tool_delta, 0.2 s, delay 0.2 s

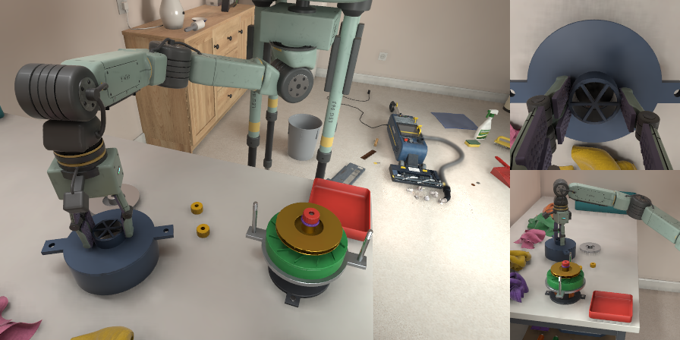R -235 404 360, 0 100 -1, 98 0 22, 50. Base. Camera 489, 3 59 80, 100 -4 0

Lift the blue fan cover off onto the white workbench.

R500501503500500500518 B500500500
